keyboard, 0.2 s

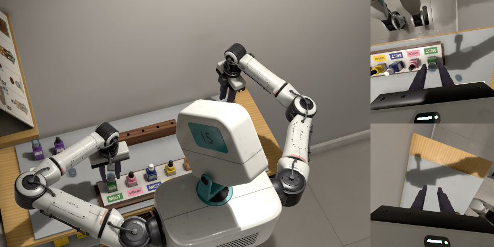R 262 1569 1285, 0 100 0, 49 0 -87, 36. L -157 1608 950, 0 100 0, -94 0 -35, 37. Base. Camera 1728, 5 80 60, 100 -7 0

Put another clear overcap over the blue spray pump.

L> r5
